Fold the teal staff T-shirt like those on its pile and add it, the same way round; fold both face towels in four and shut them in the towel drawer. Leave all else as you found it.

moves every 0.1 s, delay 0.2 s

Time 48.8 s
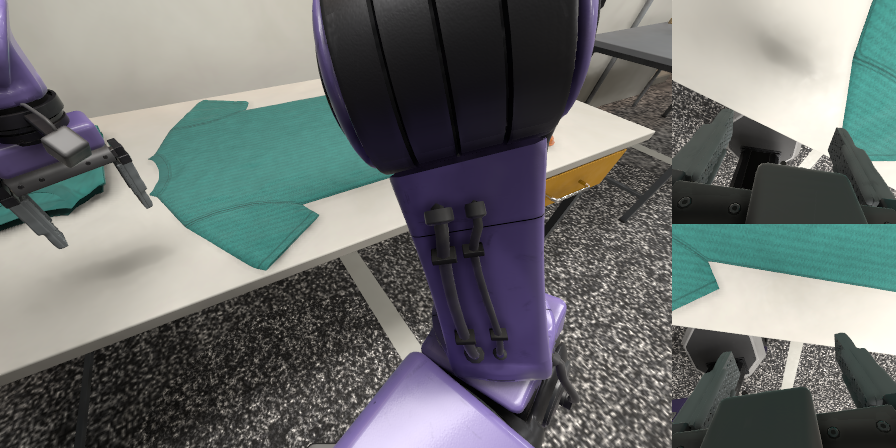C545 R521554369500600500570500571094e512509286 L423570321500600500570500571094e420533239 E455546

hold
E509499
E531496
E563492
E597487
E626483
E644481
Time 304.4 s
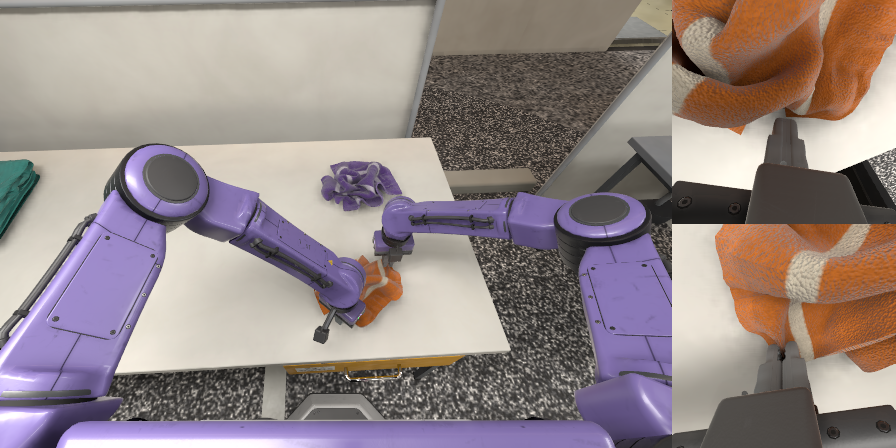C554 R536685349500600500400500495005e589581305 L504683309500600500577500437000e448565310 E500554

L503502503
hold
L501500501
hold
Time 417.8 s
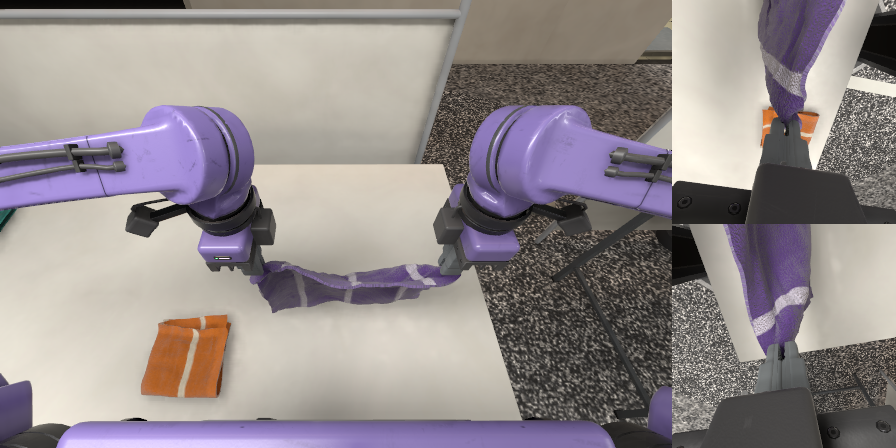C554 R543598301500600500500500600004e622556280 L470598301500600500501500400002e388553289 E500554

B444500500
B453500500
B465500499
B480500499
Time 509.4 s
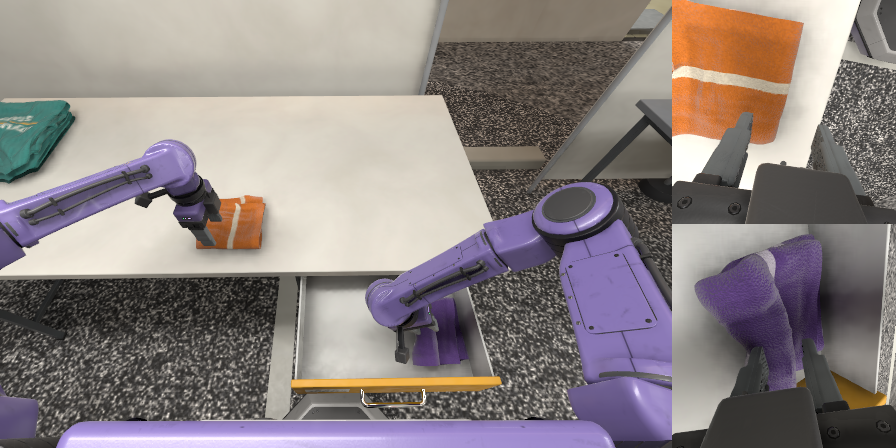C554 R557686305557582501582443501035e583579307 L427646349500600500501500400058e381573281 E500554

R495470490497494513500
R496469487497494513500e536478483
R497469487497494513500e539481479
R498470488497494513500e539484476
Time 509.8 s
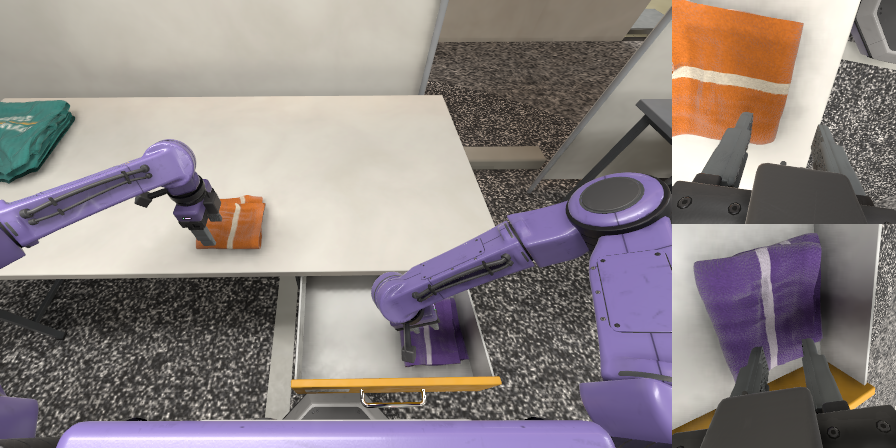C554 R555678303547588501588453506035e591572305 L427645349500600500501500400058e381573281 E500554

R499473491497493512500e537487475
R500476494497491511500
R502478497497489509500 L500500500
R505480499497487508500
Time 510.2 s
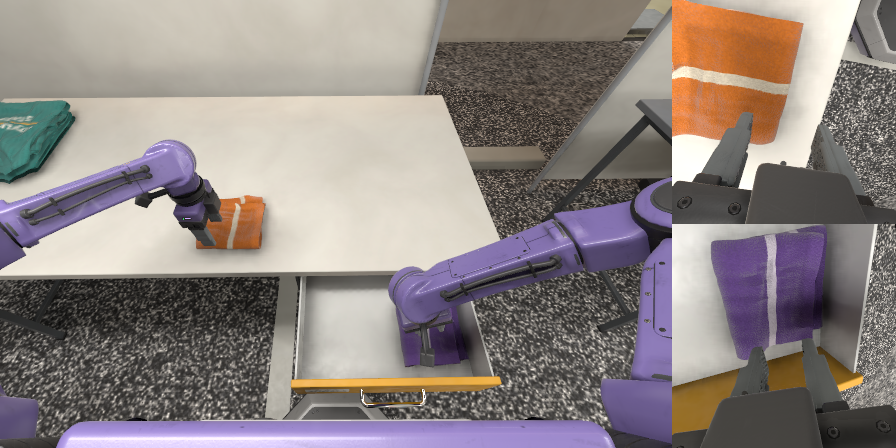C554 R554668299534594501593467514035e603566298 L427646349500600500501500400058e381573281 E500554

R509481500497486508500
R513482500497486508500
R516483500498486508497
R519484500498486507500
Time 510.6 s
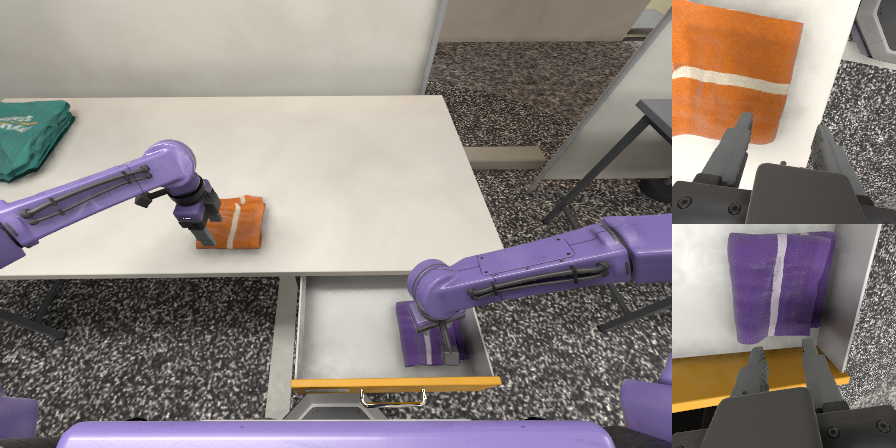C554 R555662299524597502593476527035e612563290 L427646349500600500501500400058e381573281 E500554

R522485500498485507500
R525486500498485507500
R528487500498485507500
R531488500498486507500
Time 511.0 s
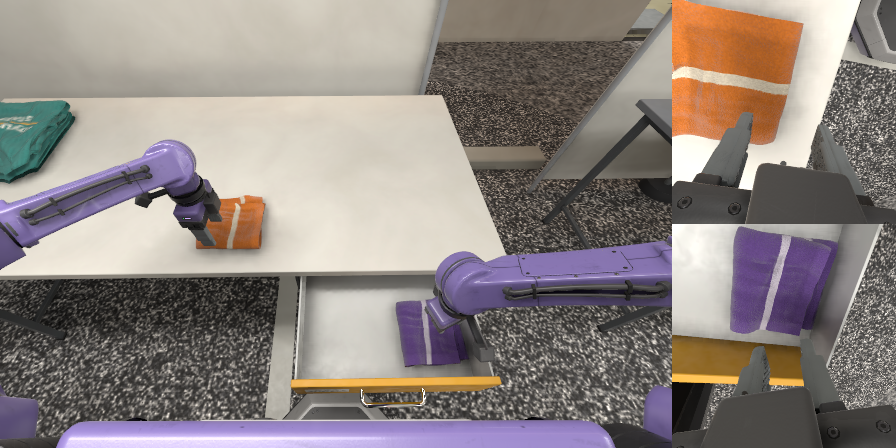C554 R560657299515599502590485541032e623563276 L427646349500600500501500400058e381573281 E500554

R532490500497486507497
R534492499497485507497
R534493499498486507497
R526496499498490505500
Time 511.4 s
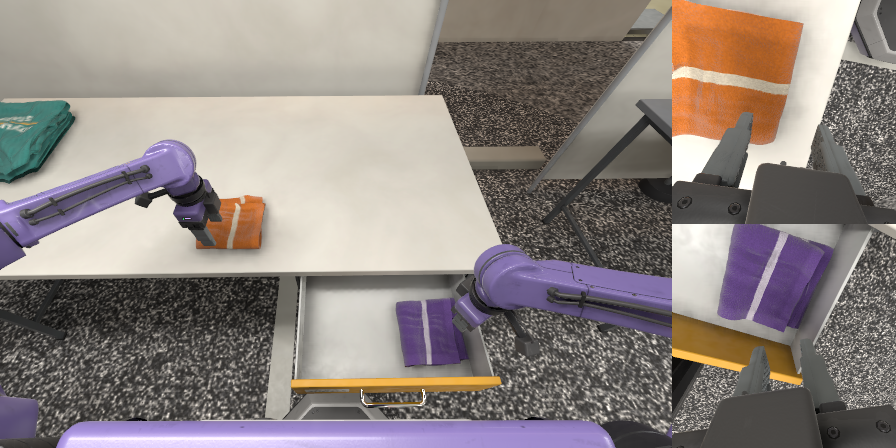C554 R570653299507600502583493555032e633570256 L427646349500600500501500400058e381573281 E500554

R516498500499494503500
hold
hold
hold
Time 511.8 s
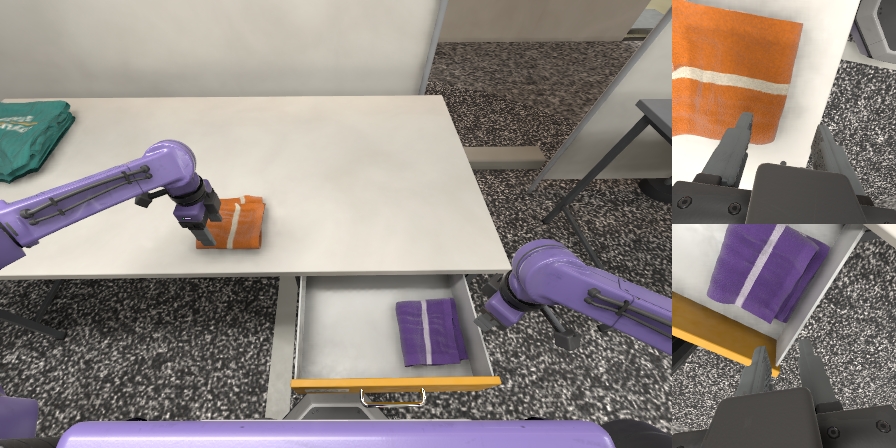C554 R578651299500600500576500565029e634578239 L427645349500600500501500400058e380573281 E500554

hold
hold
hold
L501506501501500500500
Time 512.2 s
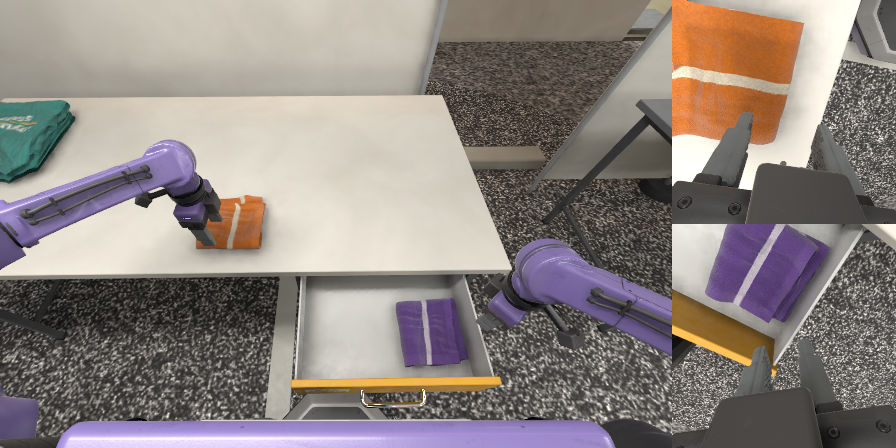C554 R579651299500600500576500566029e635579239 L427646349500600500501500400058e381573281 E500554

L501512503503500500500
L502517503504500501500
L502519504505500501500
L502519504505500501500
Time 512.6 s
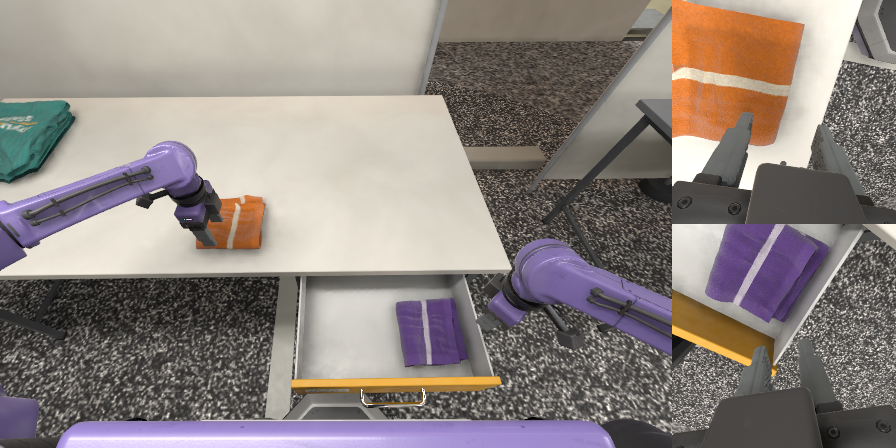C554 R579651299500600500576500566029e635579239 L427647350500600501501501400058e381574281 E500554

L502519504505500500497
L502519504505500500497
L502519504506500500500
L502519504506500500500
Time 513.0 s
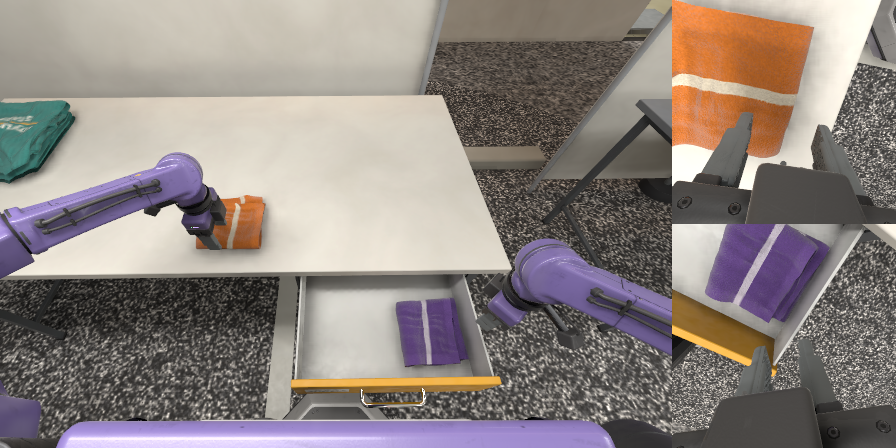C554 R579651299500600500576500565029e635579239 L428653351499600506501506400055e381576281 E500554

L502519504505500500500
L502514503
L501508502502500500500
hold
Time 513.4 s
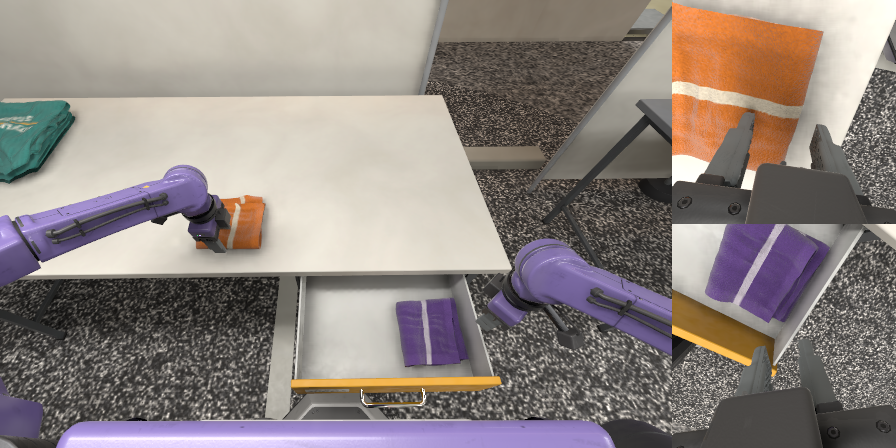C554 R579651299500600500576500566029e635579239 L428659352499599512501512401055e381578282 E500554

hold
hold
L500506500e500506499
L500512500
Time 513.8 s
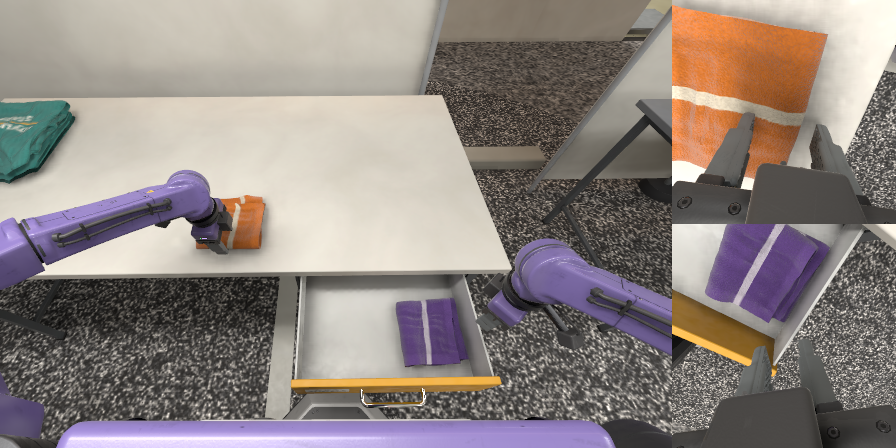C554 R579651299500600500576500565029e635579239 L429661353499599514501514401055e381578282 E500554

L500516500
L500516500
L500511500
hold
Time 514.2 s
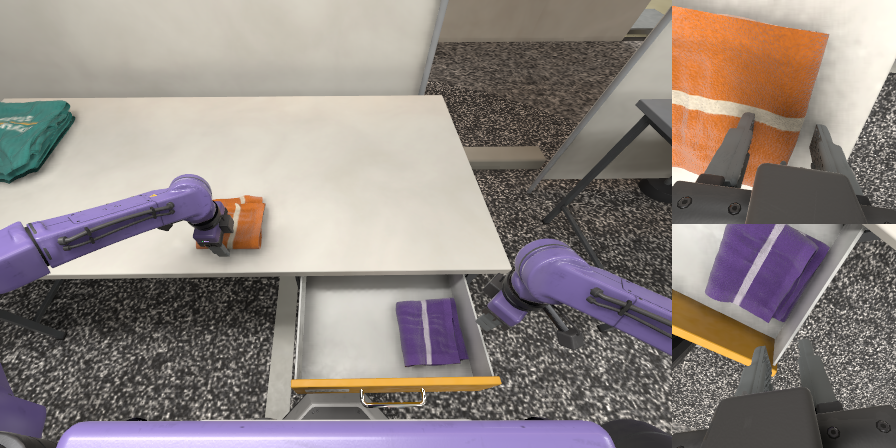C554 R579651299500600500576500565029e635579239 L429664353499599513501513401055e382580282 E500554

hold
hold
L500502496
L500502492
L500502487
